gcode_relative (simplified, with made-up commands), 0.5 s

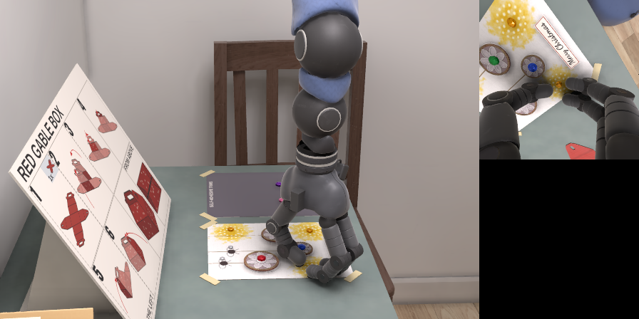R 619 -393 804, 0 0 -100, -8 100 0, 17, tips 0 -22 159, 15 19 161, -15 16 159. Base. Camera 1353 211 1426, -63 -66 -42, -73 69 1

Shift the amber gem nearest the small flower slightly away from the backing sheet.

G91 G1 X-2.0 Y4.0 Z6.7 A0.0 B0.0 C0.0 S16.6
M100 (thumb) 0.0 1.8 -0.4
M100 (index) 0.0 -1.0 -1.1
M100 (middle) 0.0 0.8 0.9
